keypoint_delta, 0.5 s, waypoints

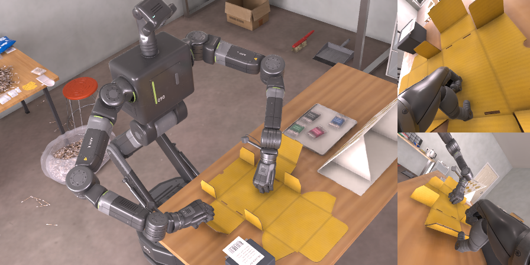R -118 1304 1020, 45 85 28, 71 -52 46, 10, tips 16 18 106, 20 42 63, 6 43 74, -10 40 66, -21 39 60. L 94 1388 1210, 14 96 22, 48 -26 84, 12, tips 16 -16 107, 21 -42 63, 7 -43 74, -10 -40 66, -21 -39 60. Base. Camera 1381, -8 66 74, 99 11 0

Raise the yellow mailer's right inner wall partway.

R519517517487506494494504499t501499500i501500500m500500499r500500501l501500499 L499512503496502496500499504t500498500i500501501m500500501r499500500l501500499 B500500499
